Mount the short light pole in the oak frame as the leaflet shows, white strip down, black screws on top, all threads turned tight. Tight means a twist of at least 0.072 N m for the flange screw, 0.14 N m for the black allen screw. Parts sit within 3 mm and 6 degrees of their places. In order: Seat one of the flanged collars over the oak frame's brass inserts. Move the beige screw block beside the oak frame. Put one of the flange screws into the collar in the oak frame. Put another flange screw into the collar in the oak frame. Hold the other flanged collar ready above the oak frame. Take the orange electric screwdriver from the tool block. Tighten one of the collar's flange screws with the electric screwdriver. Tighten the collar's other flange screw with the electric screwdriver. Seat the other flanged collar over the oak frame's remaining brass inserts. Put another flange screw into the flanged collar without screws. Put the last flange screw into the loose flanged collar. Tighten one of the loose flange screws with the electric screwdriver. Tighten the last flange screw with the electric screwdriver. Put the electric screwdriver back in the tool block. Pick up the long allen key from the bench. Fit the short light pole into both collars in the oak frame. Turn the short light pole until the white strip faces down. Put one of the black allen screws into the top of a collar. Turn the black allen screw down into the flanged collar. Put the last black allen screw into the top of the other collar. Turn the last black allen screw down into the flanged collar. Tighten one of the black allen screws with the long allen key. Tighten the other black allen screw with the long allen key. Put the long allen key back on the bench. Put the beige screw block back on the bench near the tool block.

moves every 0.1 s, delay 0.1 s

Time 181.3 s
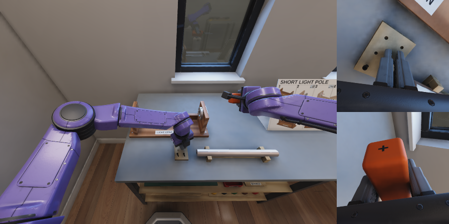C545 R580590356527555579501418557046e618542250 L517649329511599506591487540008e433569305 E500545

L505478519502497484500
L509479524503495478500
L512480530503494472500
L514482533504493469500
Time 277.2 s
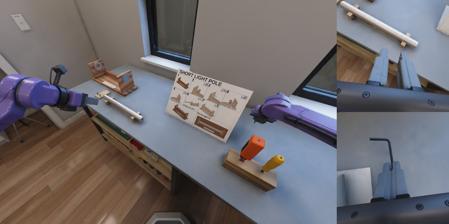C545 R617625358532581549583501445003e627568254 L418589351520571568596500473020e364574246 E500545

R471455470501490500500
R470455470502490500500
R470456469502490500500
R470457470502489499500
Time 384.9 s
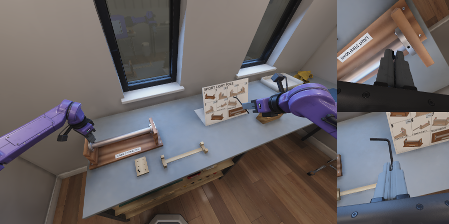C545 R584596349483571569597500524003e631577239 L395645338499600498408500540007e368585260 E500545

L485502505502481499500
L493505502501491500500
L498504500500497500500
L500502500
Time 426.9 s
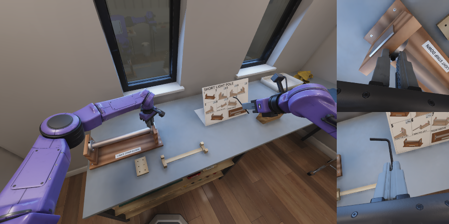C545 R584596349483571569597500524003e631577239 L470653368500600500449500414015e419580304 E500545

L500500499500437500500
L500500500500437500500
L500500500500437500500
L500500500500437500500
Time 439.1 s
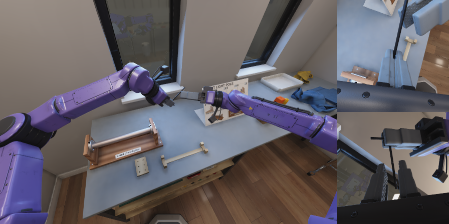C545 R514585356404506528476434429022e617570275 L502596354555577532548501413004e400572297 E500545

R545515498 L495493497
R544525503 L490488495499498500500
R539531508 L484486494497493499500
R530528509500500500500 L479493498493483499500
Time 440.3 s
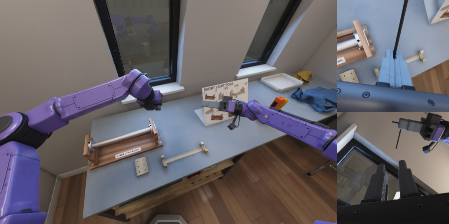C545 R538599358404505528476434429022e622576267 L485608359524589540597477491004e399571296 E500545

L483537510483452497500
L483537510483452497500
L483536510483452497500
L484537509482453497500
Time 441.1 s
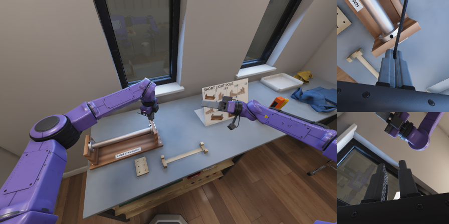C545 R538599358404505528475434429022e622576267 L473637366500600506535494593004e415581303 E500545

L497517501497490499500
L499509500
hold
L500501500
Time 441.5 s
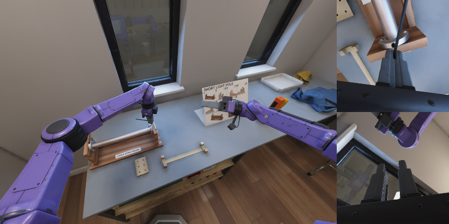C545 R538599358404505528476434429022e622576267 L472644367501600499517500598004e417585304 E500545

hold
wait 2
L499501500
L497502500500500501500
L496503500
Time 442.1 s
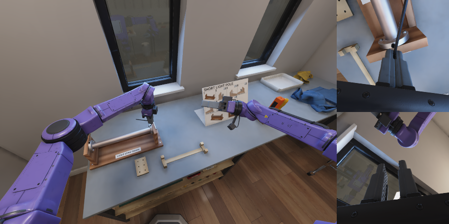C545 R538599358404505528476434429022e622576267 L472645367501600500518500598004e417585304 E500545

L496504500
L498504500
L499503500
hold
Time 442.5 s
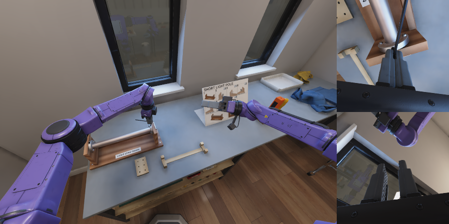C545 R538599358404505528476434429022e622576267 L471646367500600500518500598004e417586304 E500545

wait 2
L499500500
L499502501
L499503501500504500500
L500503500500512500500
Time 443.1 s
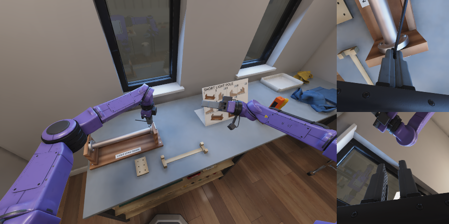C545 R538599358404505528476434429022e622576267 L470647368500600500518500598004e417586304 E500545

L500503500501519501500
L500503500500522501500
L500503500500523500500
L500503501499523500500
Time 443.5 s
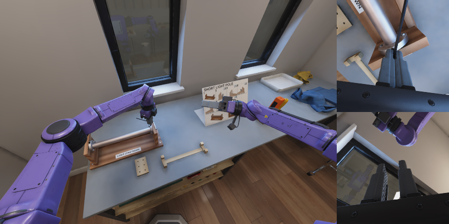C545 R538599358404505528476434429022e622576268 L471647368499600500537500593004e417585304 E500545

L500503500500523500500
L500503500500522500500
L500503500500523500500
L500503501499523500500
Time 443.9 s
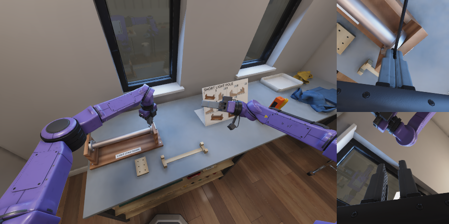C545 R538599358404505528476434429022e622576268 L471647368499600500562500579004e417584304 E500545

L500503500500523500500
L500503500500522500500
L500503500500523500500
L500503501499523500500
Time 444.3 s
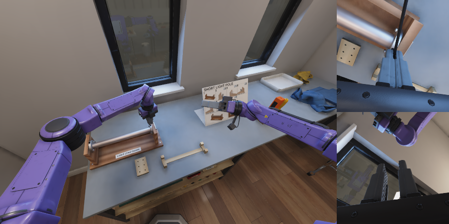C545 R538599358404505528476434429022e622576268 L471647368499600500582500557004e417583304 E500545

L500504500500523500500
L500503500500523500500
L500503500500523500500
L500503501499523500500
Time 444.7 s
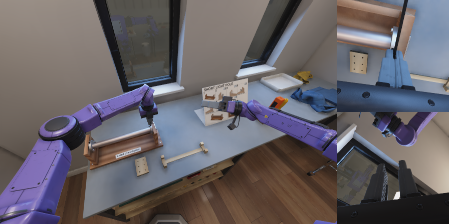C545 R538599358404505528476434429022e622576268 L471647368499600501595501531004e417582304 E500545

L500504501499522500500
L499504500500522500500
L500503501500523500500
L500503501500523500500
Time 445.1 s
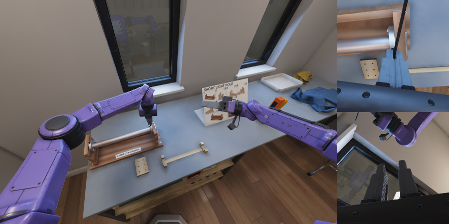C545 R538599358404505528476434429022e622576268 L471647368499600500600501503004e417581305 E500545

L500503501500523500500
L500504501500523500500
L501504501500523500500
L500504500500523500500
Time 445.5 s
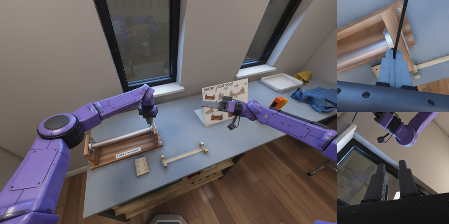C545 R538599358404505528476434429022e622576268 L471647368499600500596501473004e418580305 E500545

L500503500500523499500
L499503500500523499500
L500504500499523500500
L499504501499523500500
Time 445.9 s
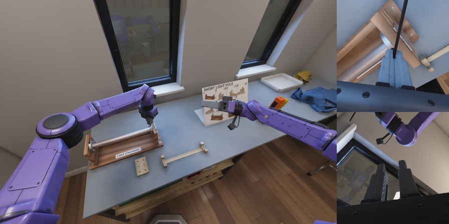C545 R538599358404505528476434429022e622576267 L471647368500600500584500446004e417579304 E500545

L499503501500522500500
L500503501500522500500
L500504501500523500500
L500504501500523500500
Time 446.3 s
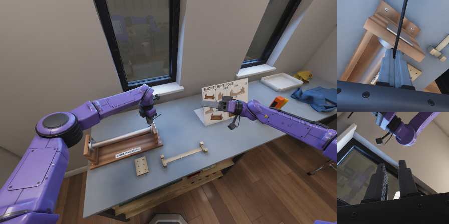C545 R538599358404505528476434429022e622576268 L470647368500600500566500425004e417579304 E500545

L501504501500523500500
L501504500500523500500
L500504500500523500500
L500504500500523500500
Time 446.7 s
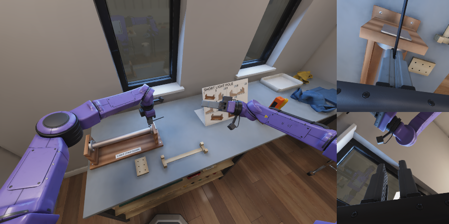C545 R538599358404505528476434429022e622576268 L471647368499600500541500409004e418578305 E500545

L500503500499523500500
L499501501499523500500
L500502501500523500500
L500503501500522500500
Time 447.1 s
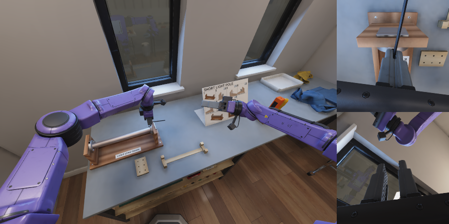C545 R538599358404505528476434429022e622576267 L470647368500600500512500401004e418577304 E500545

L500503501500523500500
L501503501500523500500
L501503501500523500500
L501503500500523500500
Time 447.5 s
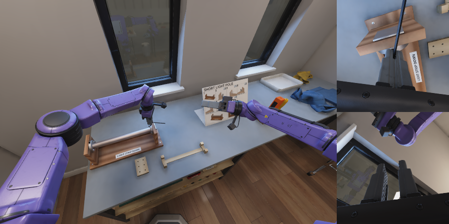C545 R538599358404505528476434429022e622576268 L471648368500600500484500401004e419577305 E500545

L500504500500523500500
L500504500500524500500
L500503500500524500500
L499503501500524500500
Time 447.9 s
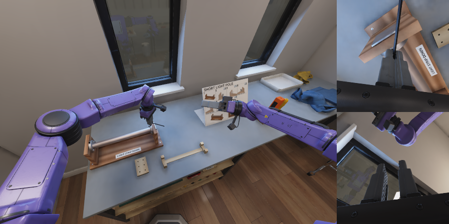C545 R538599358404505528476434429022e622576268 L471648368499600500457500410004e419576305 E500545

L499503501500521500500
L500500500500493500500
hold
hold
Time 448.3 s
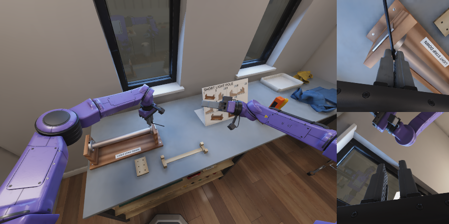C545 R538599358404505528476434429022e622576267 L470648368500600499442499419007e419576304 E500545

hold
hold
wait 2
L501502500501504500500
L501503500501506500500
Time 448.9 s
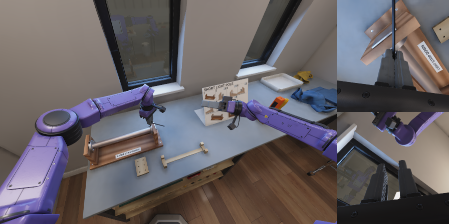C545 R538599358404505528476434429022e622576267 L471648368499600499451499413005e419576304 E500545

L500504499501508500500
L500504500500509500500
L500504500500509500500
L500504499500508500500
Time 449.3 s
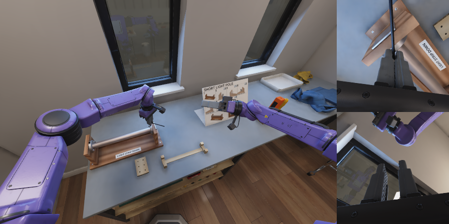C545 R538599358404505528476434429022e622576267 L470648368499600500445500417006e419576304 E500545

L500504499500508500500
L500503499500509500500
L500503499500511500500
L500504499500512500500
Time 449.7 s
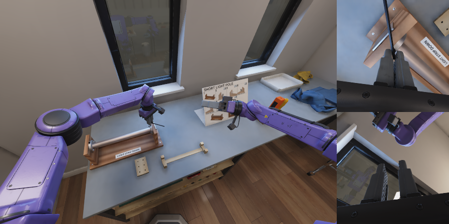C545 R538599358404505528476434429022e622576267 L470648368499600500438499422007e419575304 E500545

L500504499500512500500
L500503498500512500500
L500503498500512500500
L500503498500513500500
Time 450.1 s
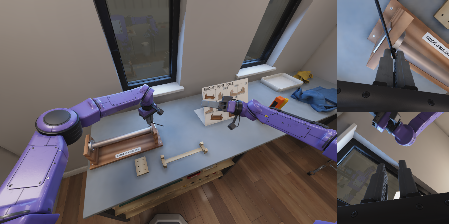C545 R538599358404505528476434429022e622576267 L470648368499600500428499431009e419575304 E500545

L500504497500513500500
L500504497500513500500
L500503497499512500500
L500503497499512500500
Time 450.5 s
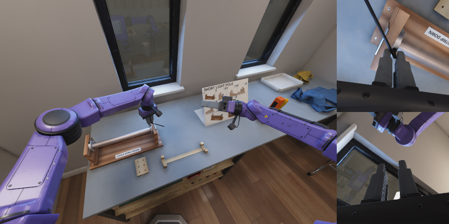C545 R538599358404505528476434429022e622576267 L471648368499600500419500442010e419575304 E500545

L500504497499512500500
L500504496500513500500
L500503495500513500500
L500503495499512500500
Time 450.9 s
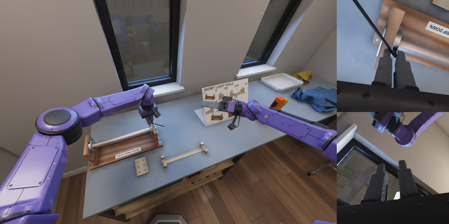C545 R538599358404505528476434429022e622576267 L470648368499600500412499453010e420575304 E500545

L500503494499512499500
L501503493499512499500
L502502492499512499500
L503502493498512500500
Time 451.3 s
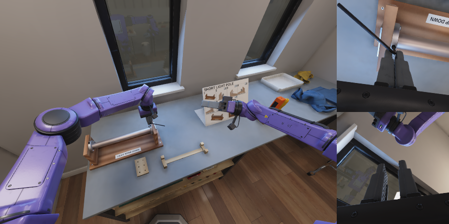C545 R538599358404506528476434429022e622576266 L470648368499600501406500467006e419574303 E500545

L503502494498511500500
L503502493499511500500
L502502495499511499500
L502502495499512499500
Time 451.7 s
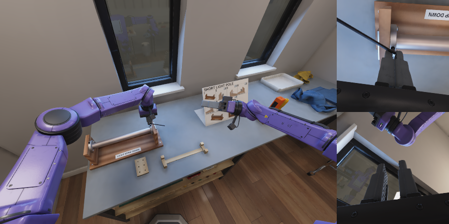C545 R538599358404505528476434429022e622576267 L470648368499600501402499480005e420574304 E500545

L501503494499512499500
L501503495499510500500
L501503494499506500500
hold
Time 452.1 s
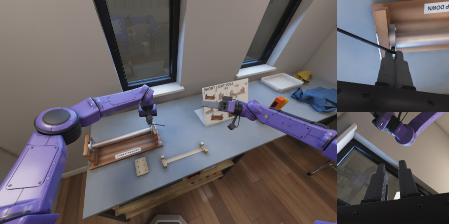C545 R538599358404505528476434429022e622576267 L470648368500600501400500494005e419574304 E500545

hold
L501503494499498500500
L501503494499495500500
L501502494499494500500
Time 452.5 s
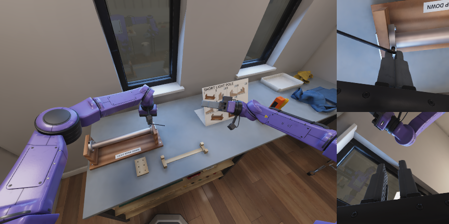C545 R538599358404505528476434429022e622576267 L470648368499600501400499495005e420574304 E500545

L501501494499494499500
L501499494
L501498494
L502496494
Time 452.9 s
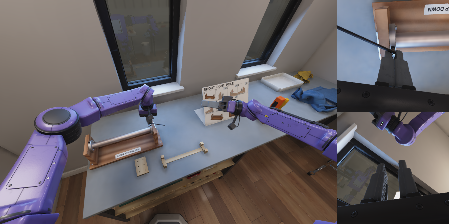C545 R538599358404505528476434429022e622576266 L470648368499600501401499488005e419574303 E500545

L502494494
hold
hold
hold
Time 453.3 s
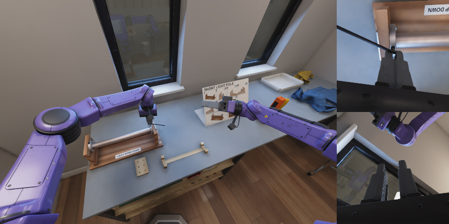C545 R538599358404506528476434429022e622576266 L470648368499600501401499488005e419574303 E500545

L501494494499497499500
L501494494499495499500
hold
L502494494
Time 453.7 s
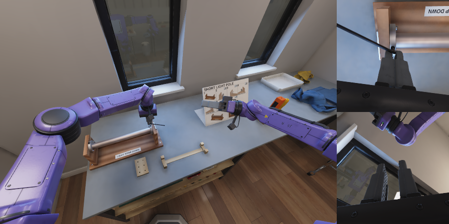C545 R538599358404505528476434429022e622576266 L470648368499600501401499484005e419574303 E500545

hold
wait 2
L503494494499497500500
L503494494499495500500
hold
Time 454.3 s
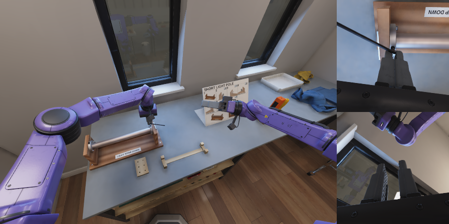C545 R538599358404506528475434429022e622576266 L470648368499600501402499482005e419574303 E500545

hold
L503494494
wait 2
L502494494499497498500
L502494494499495498500
hold
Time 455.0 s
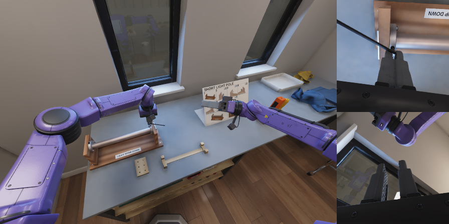C545 R538600358404506528475434429022e622576266 L470648368499600501402499479005e419574303 E500545

hold
hold
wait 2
L503495494499500499509
L503496494
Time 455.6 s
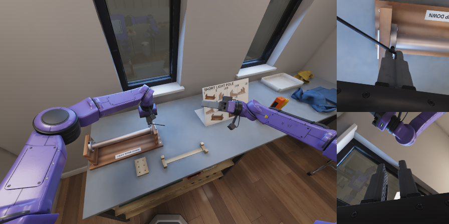C545 R538600358404506528475434429022e622576266 L470648368499600501403499475005e419574303 E500545

L503497494
L503498495499499500500
L502498495499493500500
L502498495499487500500
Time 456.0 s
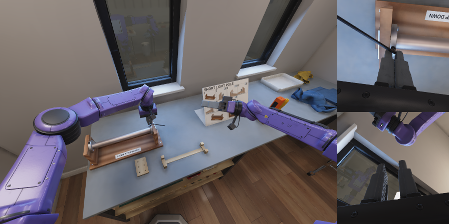C545 R538599358404506528475434429022e622576266 L470648368499600501403499474006e419574303 E500545

L501498495499484499500
L501498496499483499500
L501498496499482499500
L502498496499482500500
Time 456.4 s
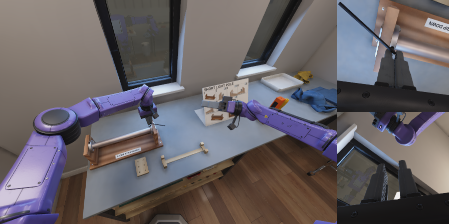C545 R538599358404505528475434429022e622576267 L470648368499600500411499455006e419574304 E500545

L502498496500482500500
L502498497500482499500
L502498497500482499500
L502498497499482499500
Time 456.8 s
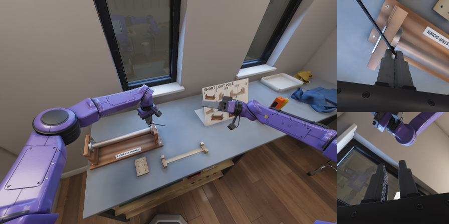C545 R538599358404505528475434429022e622576267 L469648368499600500423500436005e419574304 E500545

L503499497500482500500
L503499497500482500500
L503499498500482500500
L503499498499482499500
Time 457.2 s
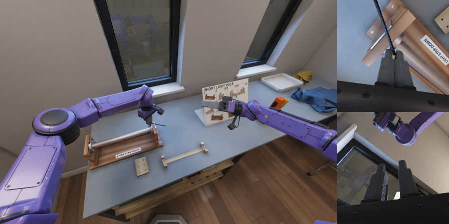C545 R538599358404505528475434429022e622576267 L469648368499600500440500420005e418575304 E500545

L504499497500482499500
L504499497500482499500
L504499497500483500500
L503499498500483500500
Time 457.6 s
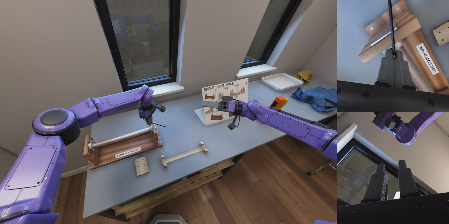C545 R538599358404505528476434429022e622576267 L470648367500600500460500408005e418575304 E500545

L504499498500482500500
L504499498500483500500
L504500498500489500500
L504500499
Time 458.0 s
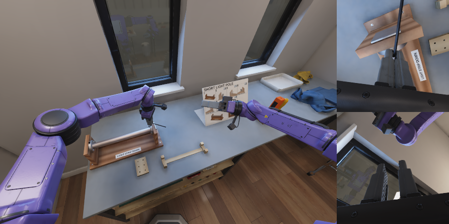C545 R538599358404505528475434429022e622576267 L471648367499600500481500402005e418575304 E500545

L502500499
L500500500
hold
hold
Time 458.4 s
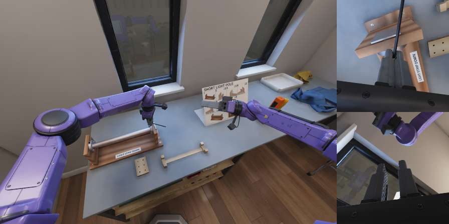C545 R538599358404505528476434429022e622576267 L471648367499600500483500401005e418575304 E500545

hold
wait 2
L499501499
hold
hold
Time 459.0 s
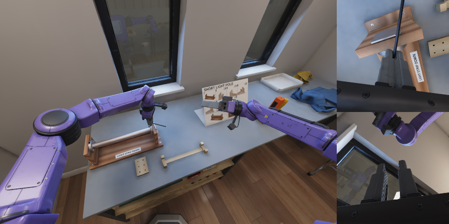C545 R538599358404505528476434429022e622576267 L471648367499600500483500401005e418575304 E500545

hold
L501501500
L502501501
L503501501
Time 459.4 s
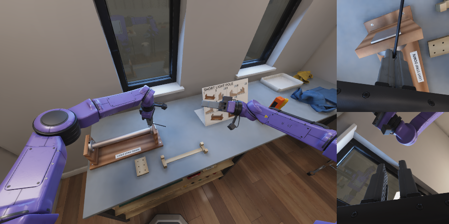C545 R538599358404505528476434429022e622576267 L471648367499600500483500401005e418575304 E500545

L503501501
hold
L501500501
L499500501
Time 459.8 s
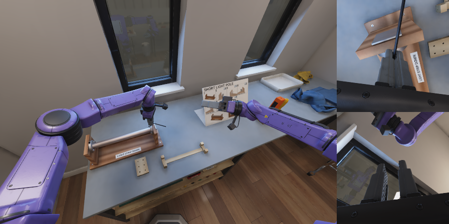C545 R538599358404505528476434429022e622576267 L472648367499600500483500401005e419575304 E500545

L497499501
L495500501
L495500501
L496500500500500500509
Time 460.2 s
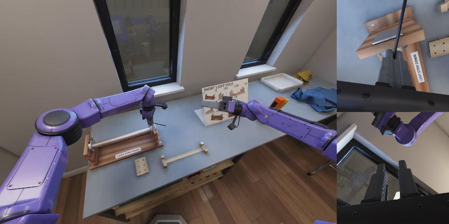C545 R538599358404505528476434429022e622576267 L471648367499600500483500401004e419575304 E500545

hold
hold
hold
hold
hold
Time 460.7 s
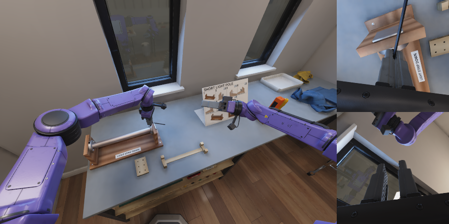C545 R538599358404505528476434429022e622576267 L470648367499600500483500401004e418575304 E500545

L500500500499500500490
hold
hold
hold
